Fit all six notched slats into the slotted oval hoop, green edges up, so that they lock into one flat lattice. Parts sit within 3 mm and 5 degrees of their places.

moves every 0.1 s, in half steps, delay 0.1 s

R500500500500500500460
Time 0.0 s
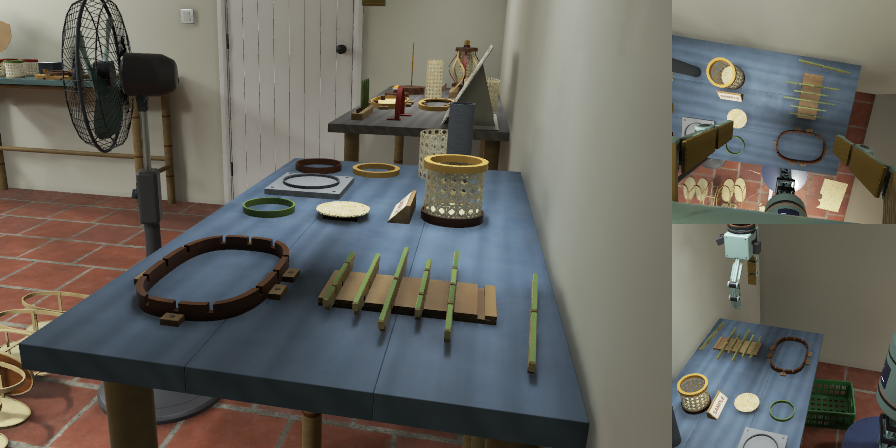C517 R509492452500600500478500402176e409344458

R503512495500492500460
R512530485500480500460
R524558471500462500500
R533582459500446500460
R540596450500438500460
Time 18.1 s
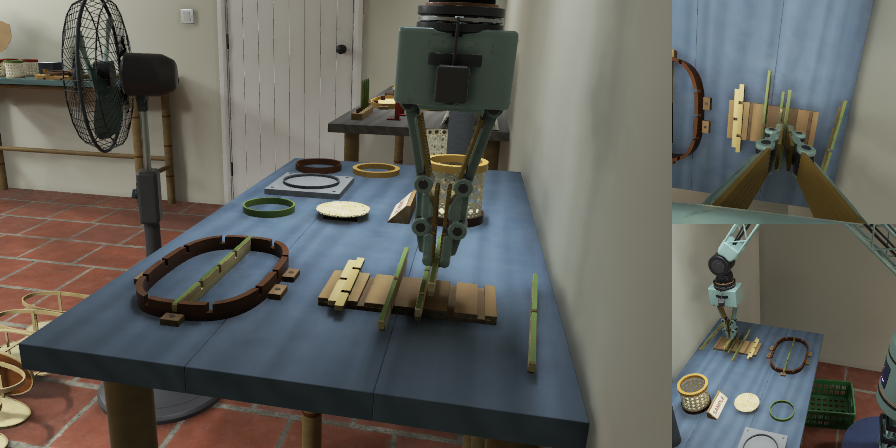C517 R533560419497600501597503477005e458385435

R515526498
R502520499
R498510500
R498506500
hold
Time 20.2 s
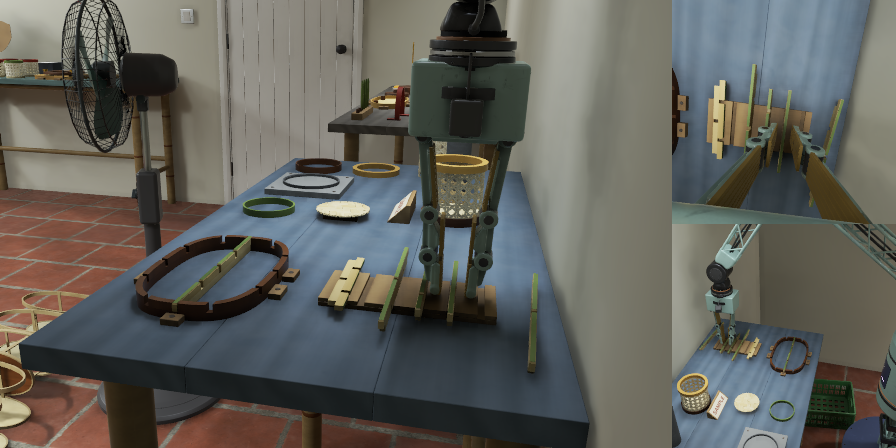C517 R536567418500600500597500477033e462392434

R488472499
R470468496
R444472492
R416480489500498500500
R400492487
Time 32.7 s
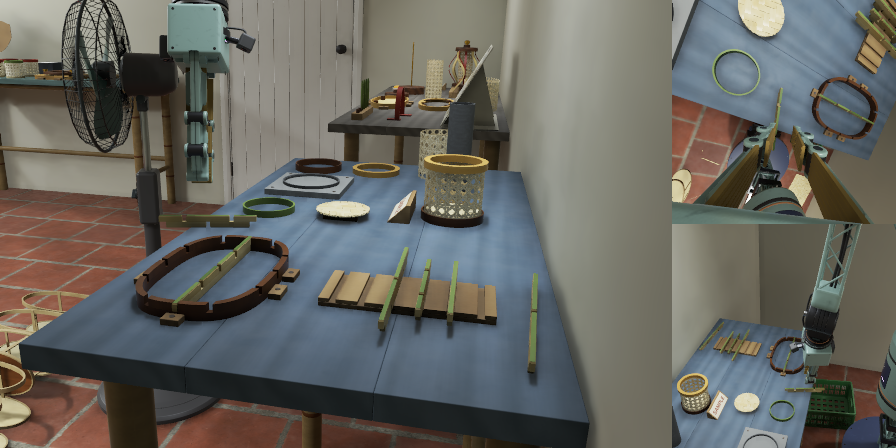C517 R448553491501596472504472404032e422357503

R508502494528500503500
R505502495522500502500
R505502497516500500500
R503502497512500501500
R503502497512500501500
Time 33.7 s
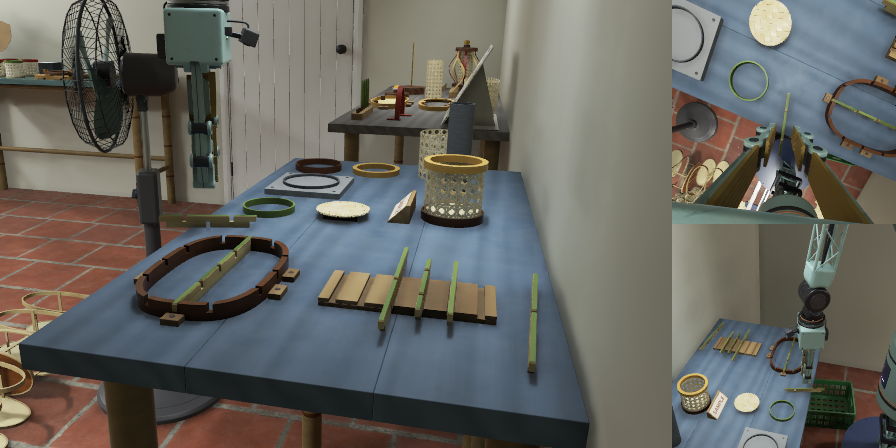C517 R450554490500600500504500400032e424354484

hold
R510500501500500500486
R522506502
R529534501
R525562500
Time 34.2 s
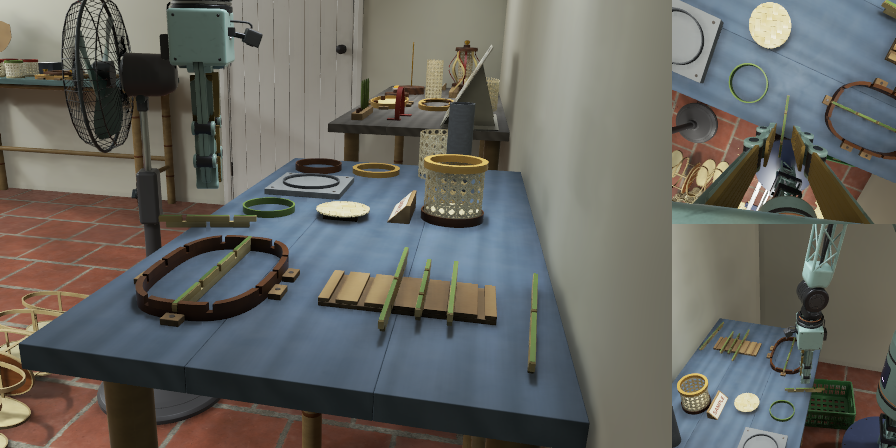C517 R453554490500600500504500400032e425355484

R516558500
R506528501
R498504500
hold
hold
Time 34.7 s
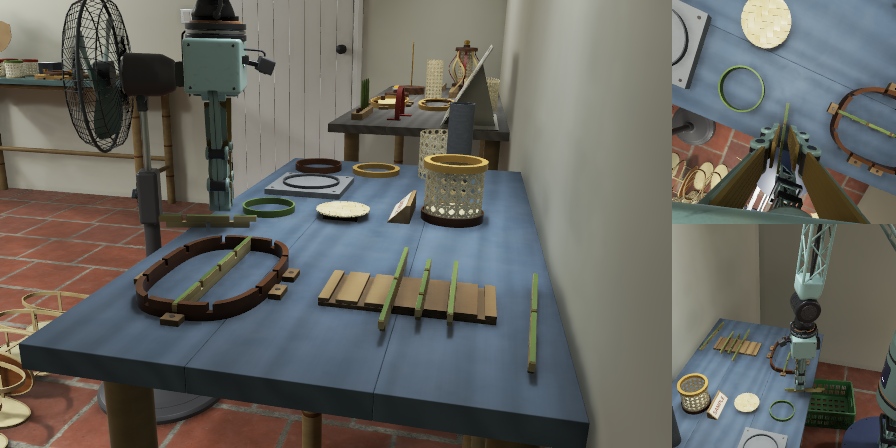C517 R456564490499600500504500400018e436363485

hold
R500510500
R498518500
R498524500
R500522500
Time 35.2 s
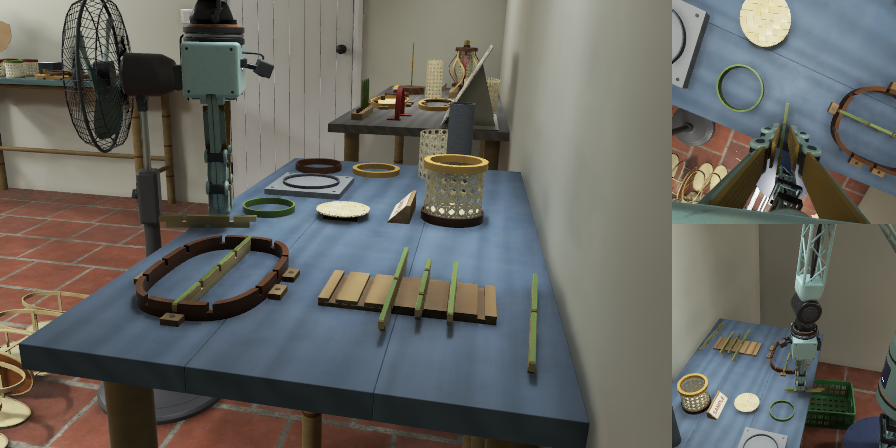C517 R456566490500600500504500400018e437364486

R500518500
R500514500
hold
hold
hold
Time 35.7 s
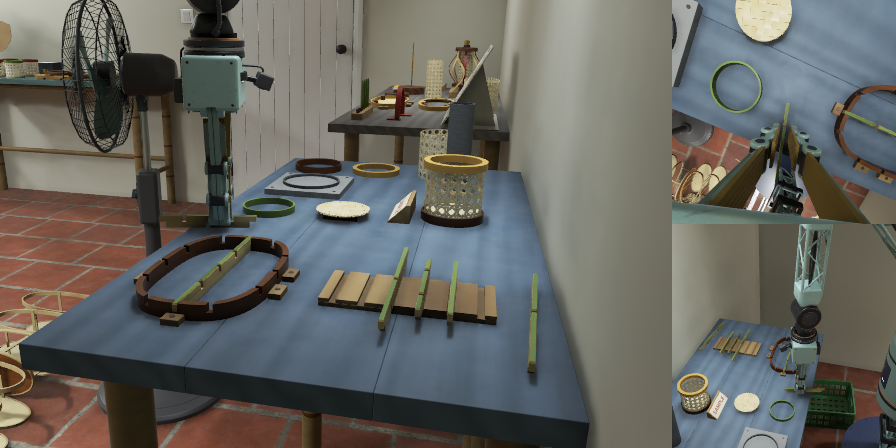C517 R456570490500600500504500400018e441368487

R500500500500500500482
hold
hold
hold
hold
hold
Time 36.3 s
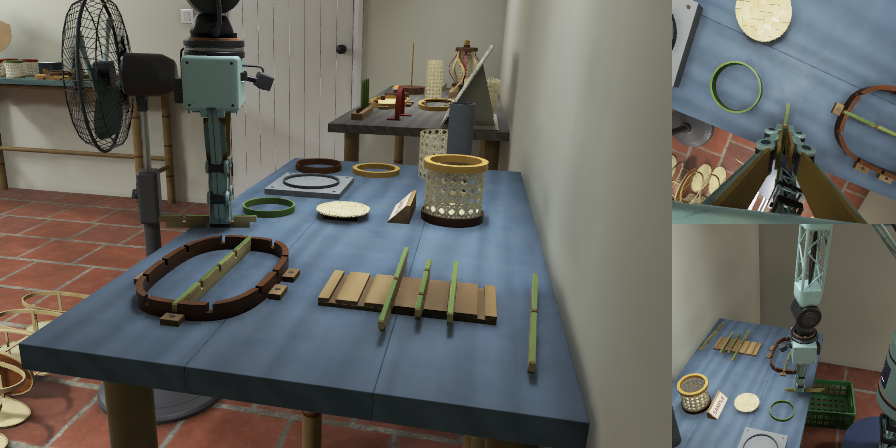C517 R456570490500600500504500400005e441368487

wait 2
R500486500
R501470496500502500500
R506458483500504500500
R513458464500506500500
R527468435500512500500
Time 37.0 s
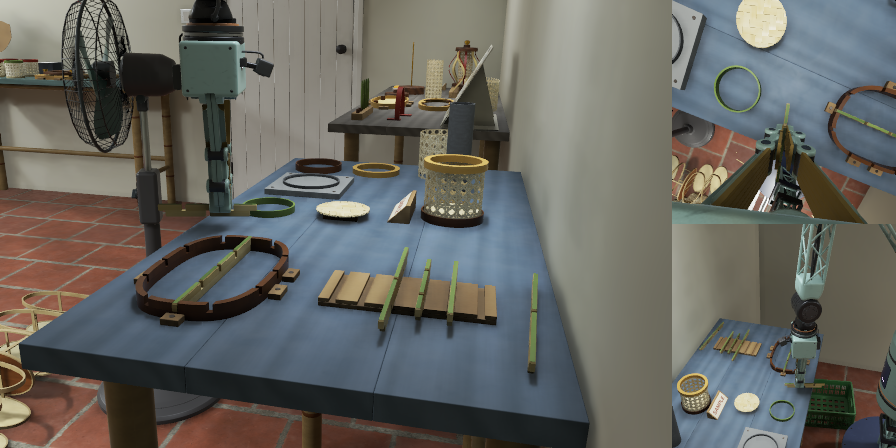C517 R457563488500600500502500400005e437363484

R536480410500516502500
R544494394500518502500
R542498391498520500500
R542502393496520499500
R539506396494518499500
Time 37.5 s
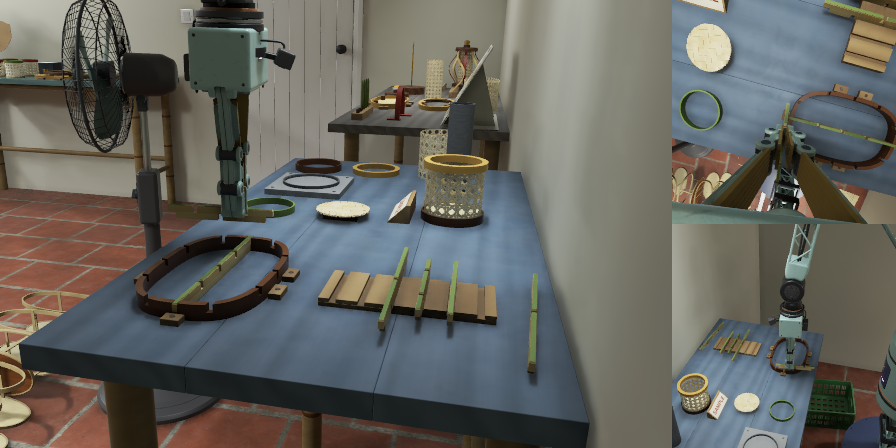C517 R466560464499600502487502401005e436361464

R533512413494516499500
R525518434494512499500
R514522462
R506522485496502499500
R500520498
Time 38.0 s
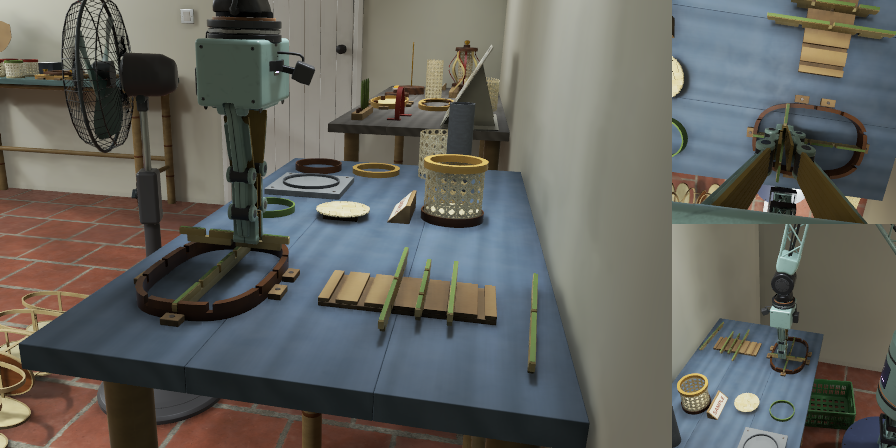C517 R473564447499600501477501403005e441366450

R500516500
R500510500
hold
R500500500
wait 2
R500502500
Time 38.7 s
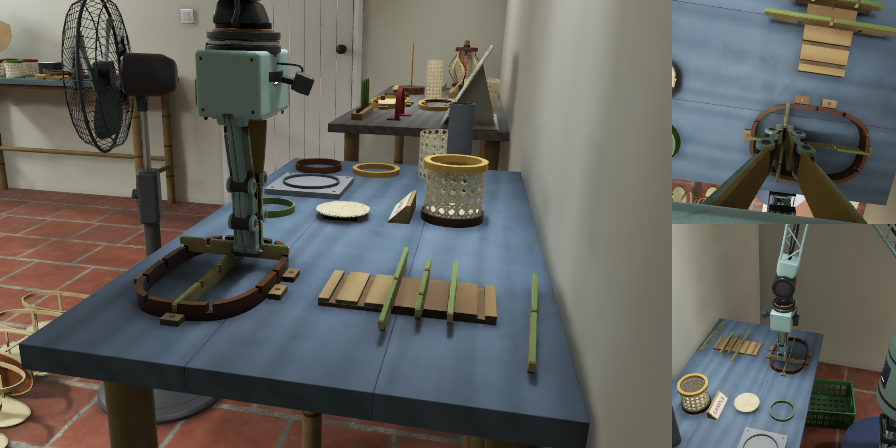C517 R472566447500600500477500403005e443367450

hold
R498506500
R498508501
R500512500
R500512500
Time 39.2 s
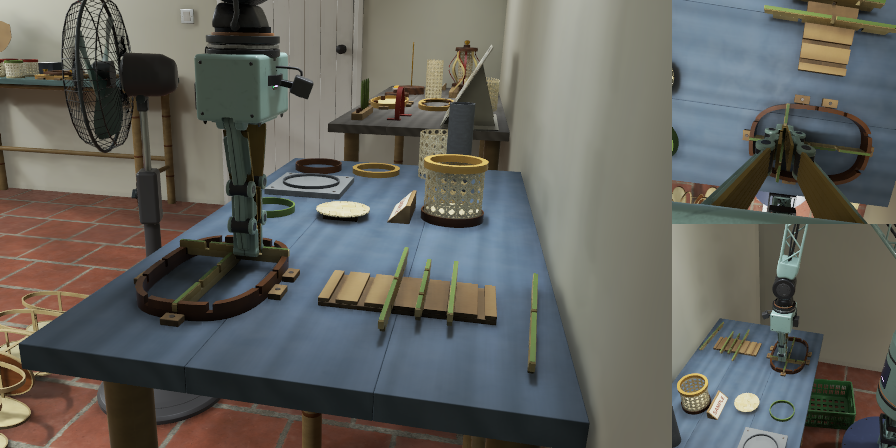C517 R472568447500600500477500403005e444369450

R500512500
R500510500
hold
hold
R500500500500500500512
hold
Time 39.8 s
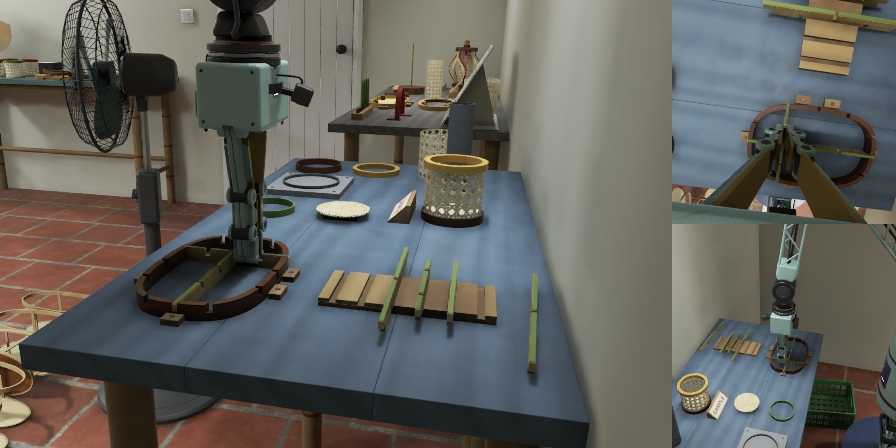C517 R472570447500600500477500403005e446370450

hold
hold
hold
hold
R500498500
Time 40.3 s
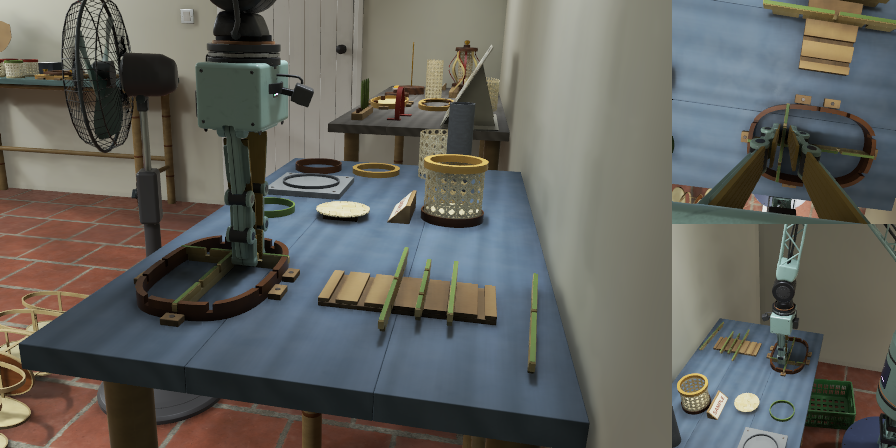C517 R472570447500600500477500403018e446370450

R500484500
R502470499500498500500
R514458495500488500500
R532460488500476500500
R557470480500456500500
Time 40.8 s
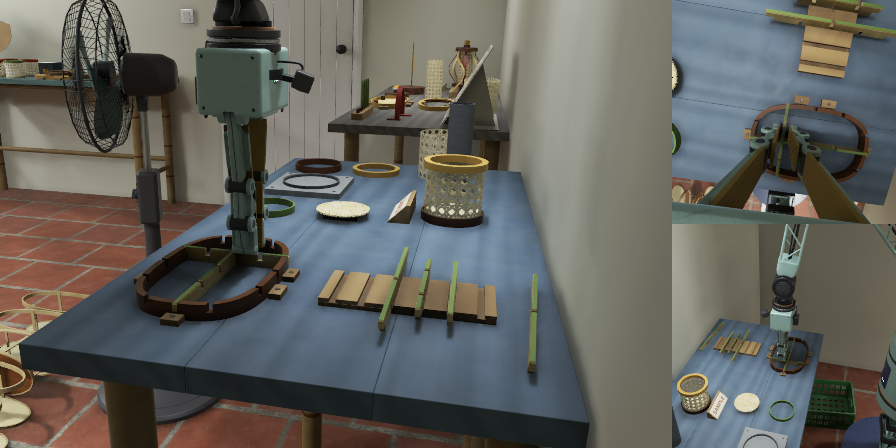C517 R473564447500600500480500402018e441366450

R573484471500442500500
R587494469500434500500
R587498467500432500500
R589500467500430498500
R587502467499430498500
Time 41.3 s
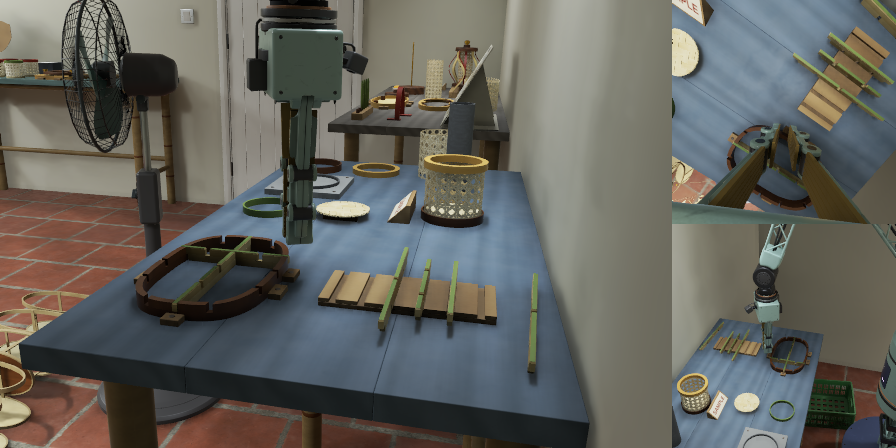C517 R491560440499600501529501404018e443368447

R587502467499432498500
R589500467499432496500
R587500467499432496500
R587500469499432496500
R580506471499436496500
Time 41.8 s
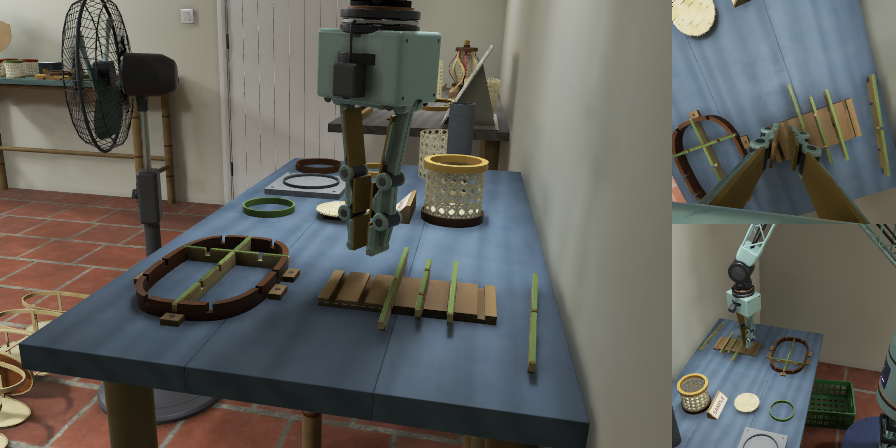C517 R514560431498600501579502439018e451377442

R569510472499446496500
R546514481499462496500
R527514490499480496500
R509512496499492496500
R502508499
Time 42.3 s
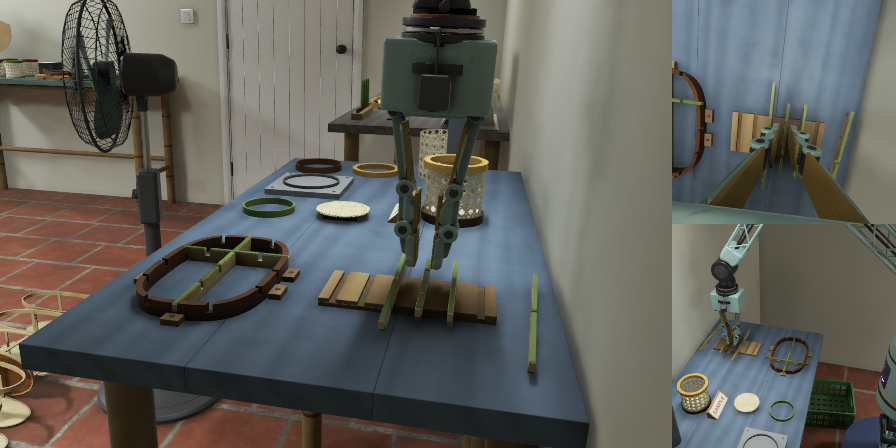C517 R529562425499600501597501477018e458385439

R500504500
R500502502
hold
hold
hold
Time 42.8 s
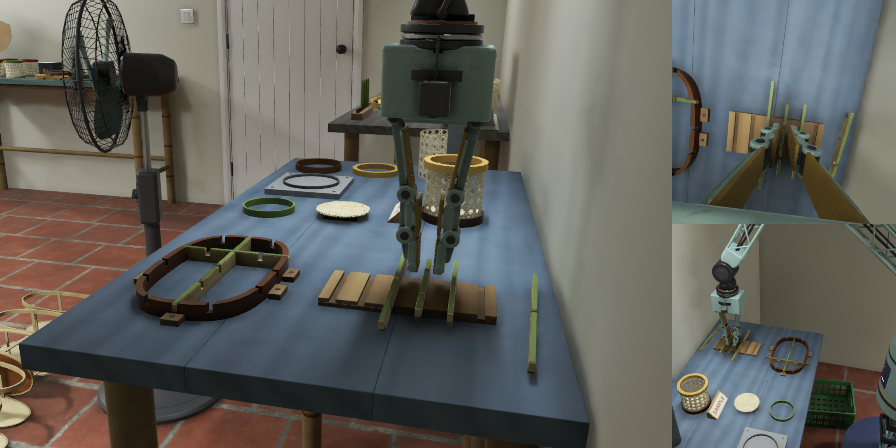C517 R529563425500600500597500477018e458385439

R500508500
R500514500
R500520500
R498518500
R500516500
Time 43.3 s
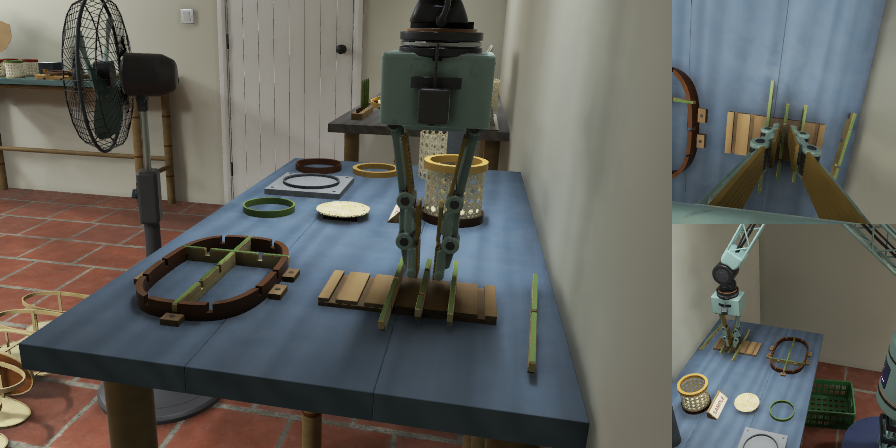C517 R529566425500600500597500477018e460387438

R500512500
hold
hold
R500500500500500500482
hold
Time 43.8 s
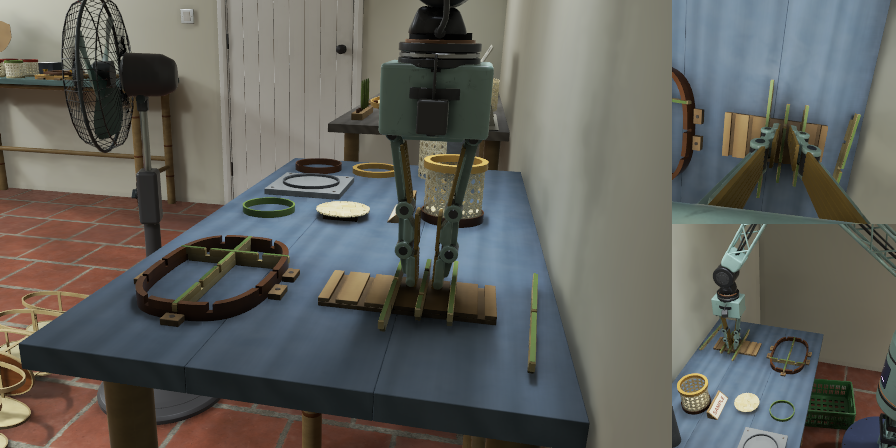C517 R529568425500600500597500477018e461388438

R500500500
hold
hold
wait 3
R500488500
R498476501500502500500
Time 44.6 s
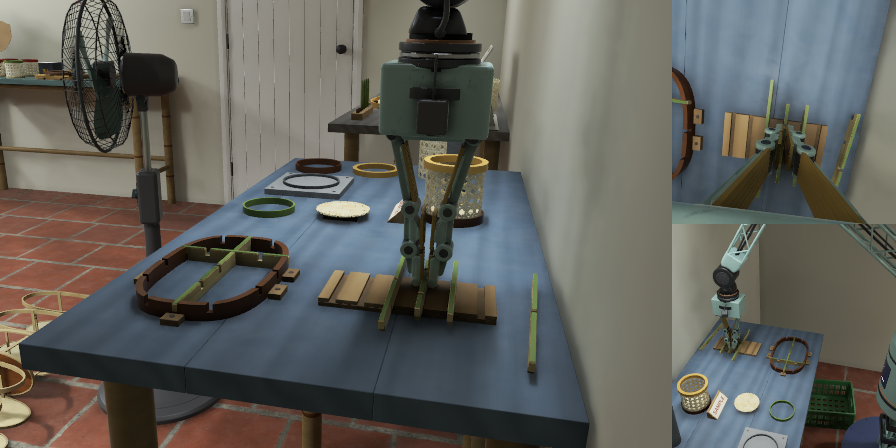C517 R529568425500600500597500477005e461388438

R485464500500510500500
R470464496500522500500
R446470494500538502500
R425482493500552502500
R413494492500562502500
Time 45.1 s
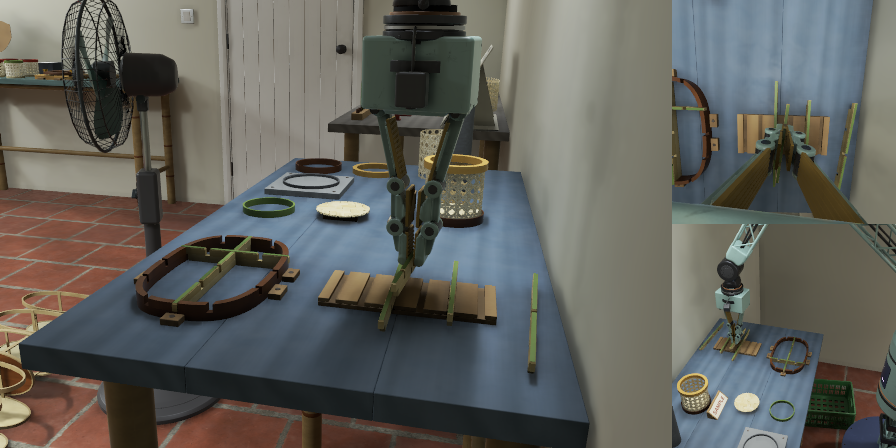C517 R523561425501600500593499463005e454381439

R411498492501564502500
R411500492501564504500
R411500494501562504500
R411500494501562504500
R411500492501562502500
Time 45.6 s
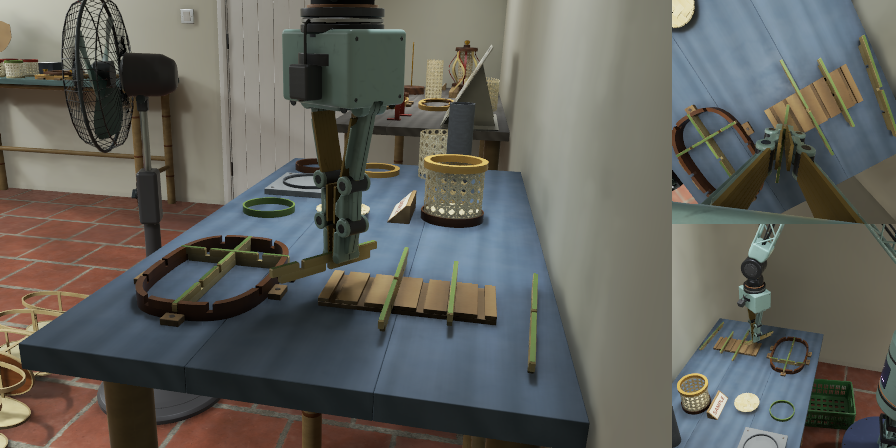C517 R498560423501600500554499416005e443370436

R411500492501564504500
R409500491501564504500
R413502492499562504500
R417504493499558504500
R431512495501550504500
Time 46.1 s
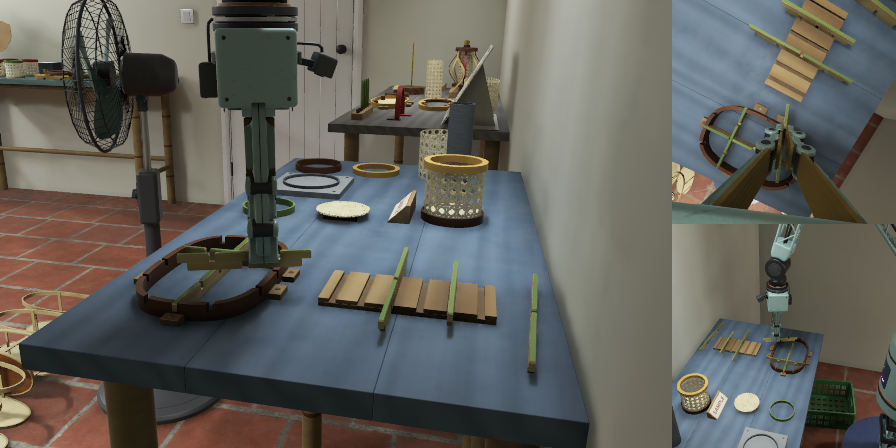C517 R478560421501600500506500400005e436365433

R448516495501538504500
R470520496501520502500
R490522499500508502500
R498520501
R501516502
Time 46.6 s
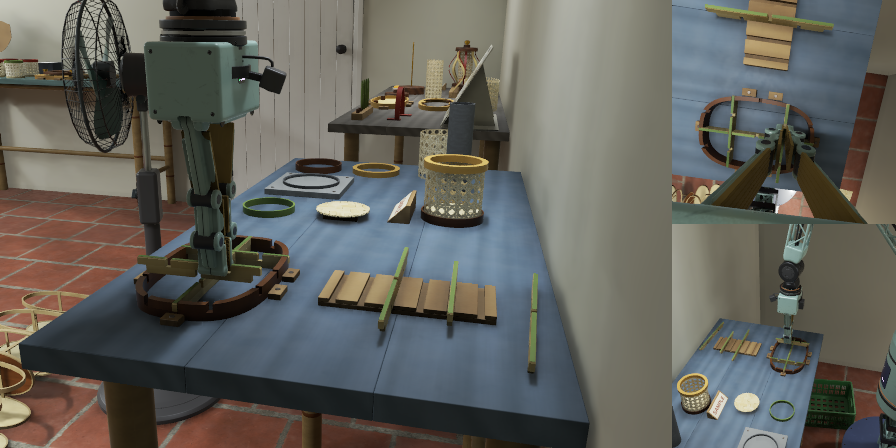C517 R466564420500600500477500403005e436366430

R500508500
hold
hold
hold
hold
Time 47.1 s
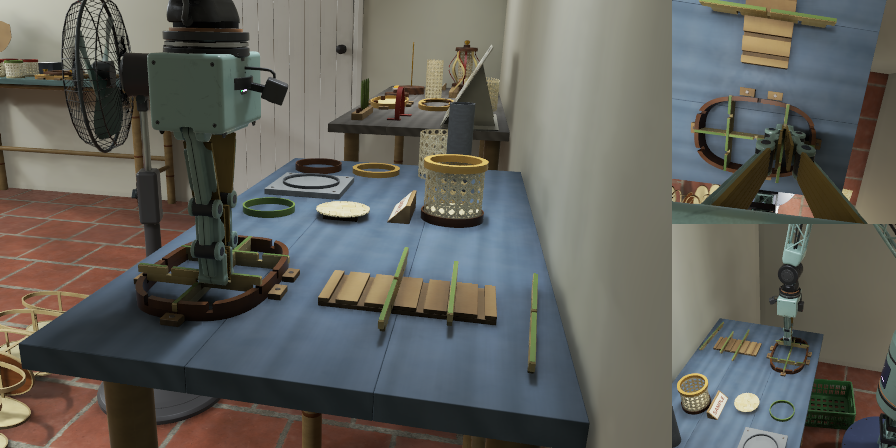C517 R466566420500600500477500403005e438367429

R500502500
R500504500
R500506500
R500508500
R500512500
R500514500
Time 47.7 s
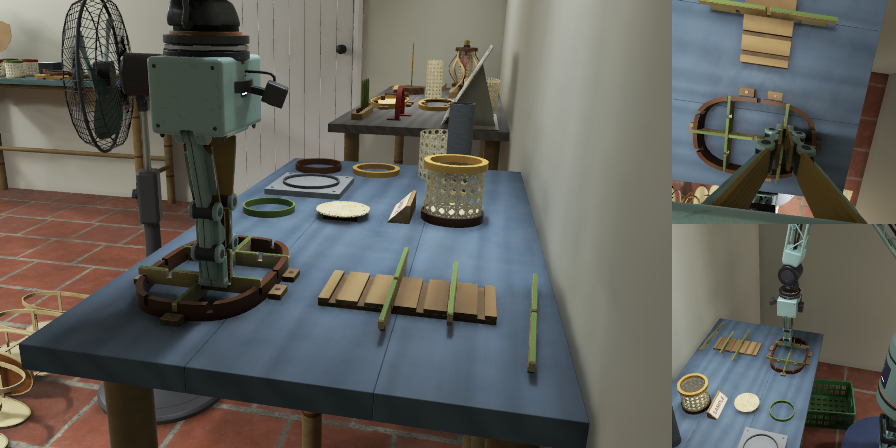C517 R466567420500600500477500403005e439368429

R500512500
R500508500
hold
hold
R500500500500500500512
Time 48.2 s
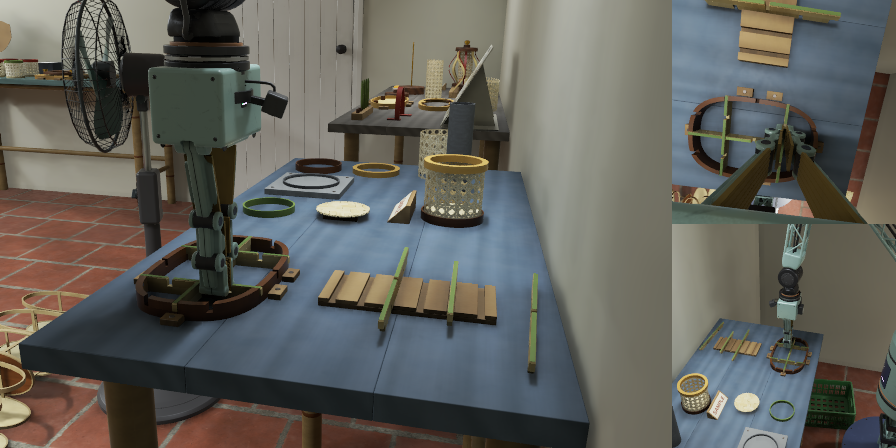C517 R466570420500600500477500403005e441370428

hold
hold
hold
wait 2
R500498500
R500486500
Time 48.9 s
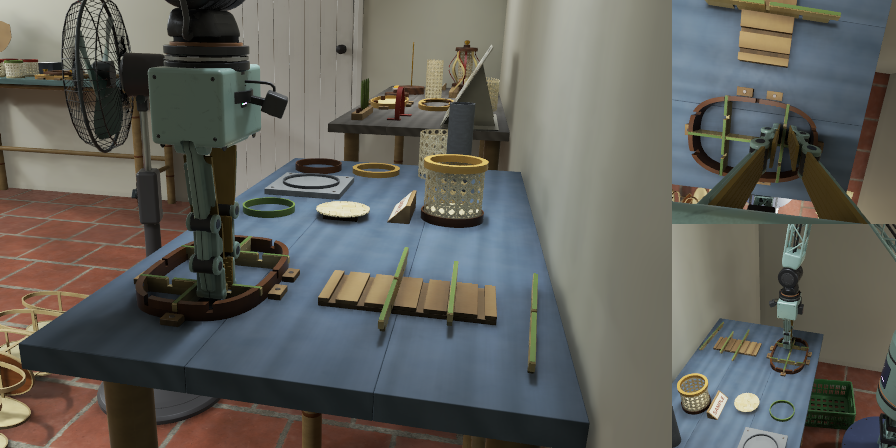C517 R466570420500600500477500403018e441370428

R502470500500498500500
R512458501500488500500
R529458501500474500500
R553470501500456500500
R572482502500442500500
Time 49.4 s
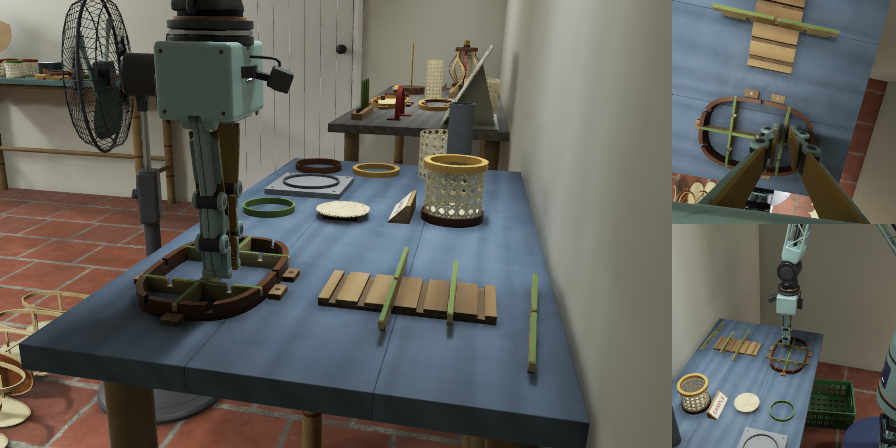C517 R469562420500600500486500401018e435365431

R582494502500434500500
R582498502500432500500
R582502502500432500500
R582502502500432498500
R582500502501432496500
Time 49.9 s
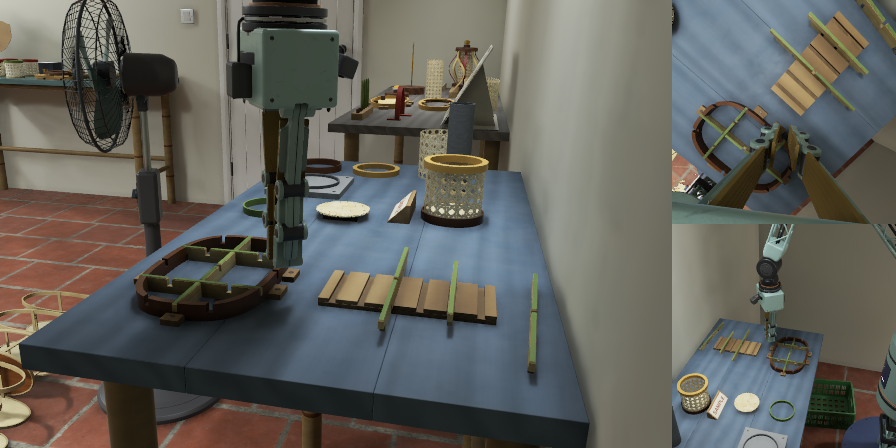C517 R488560421499600500541501409018e441368434

R582500502501432496500
R582500502501432496500
R582502502499432498500
R576506503499438498500
R565508504501446496500
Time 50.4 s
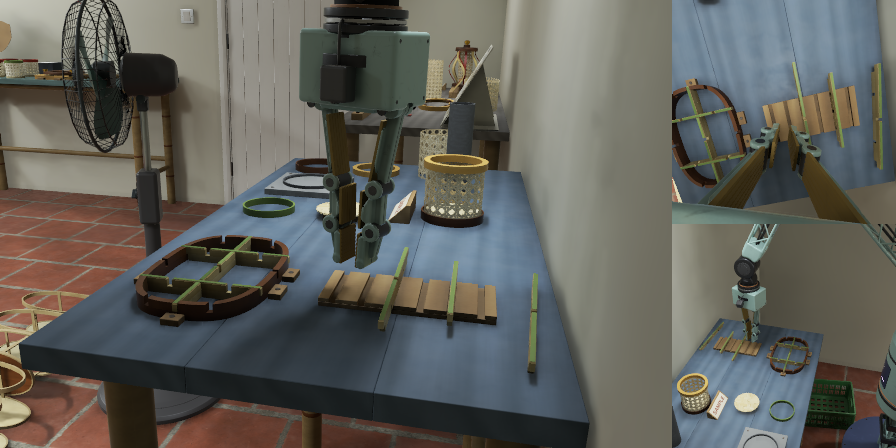C517 R509560421498600500586502449018e449376436

R543512501501462496500
R525512500501478496500
R508514500
R502510499
hold
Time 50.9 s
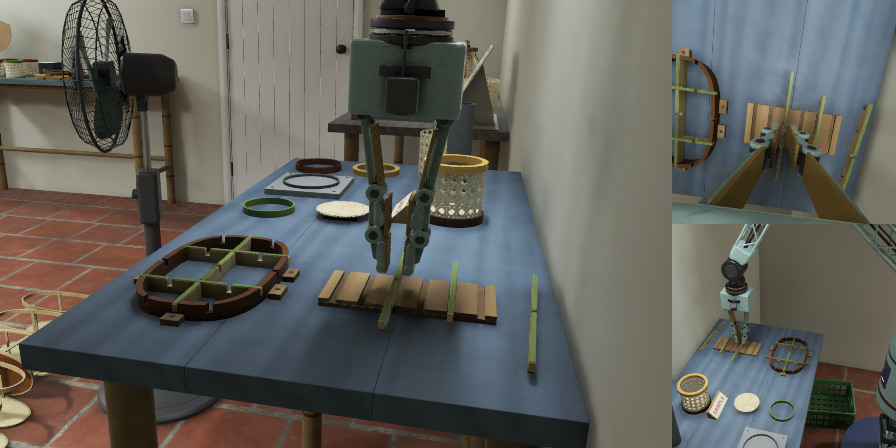C517 R520563422499600500597501477018e455382436

hold
R500500500
hold
hold
R500502500
R500508502
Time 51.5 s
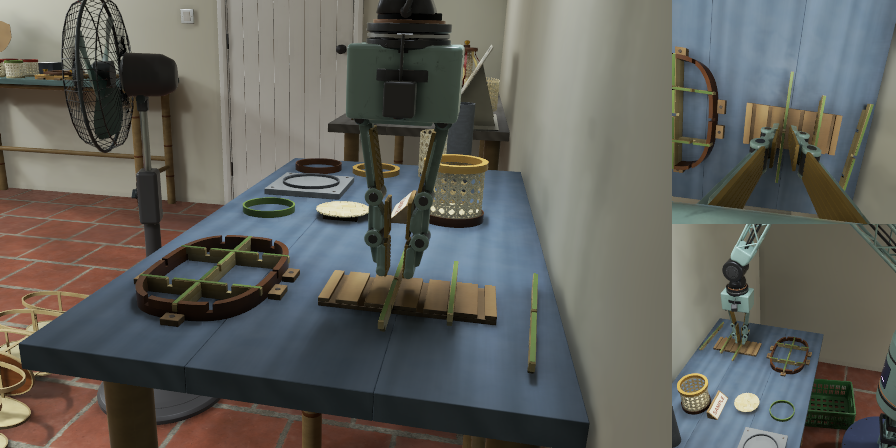C517 R520563422500600500597500477018e454381436

R500514502
R501518502
R500518500
R500516500
R498512500
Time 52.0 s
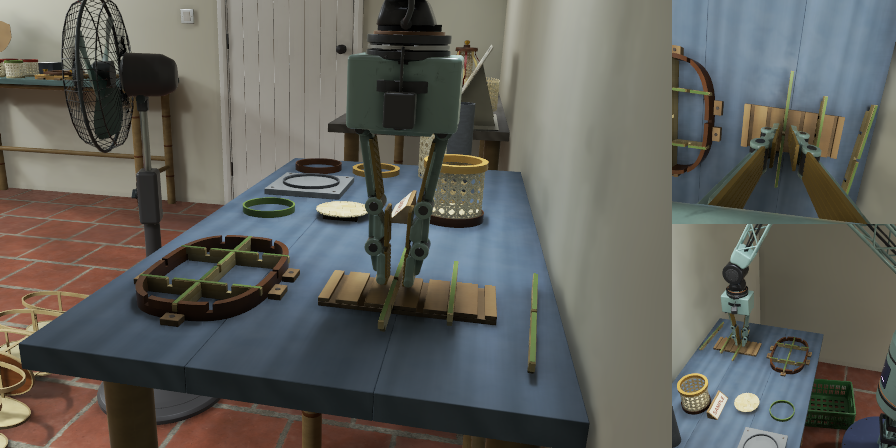C517 R520566422500600500597500477018e456384436

hold
hold
hold
R502500500498500500482
hold
